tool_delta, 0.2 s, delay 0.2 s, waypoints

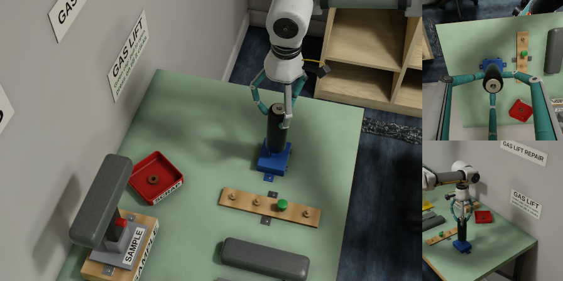R 123 975 790, 0 100 0, -78 0 -62, 44, tips 0 -27 198, 25 14 199, -25 15 199. Camera 1160, -3 80 59, 100 3 0

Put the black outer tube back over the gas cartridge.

R500501509499499500485t500511497i480491494m520490494
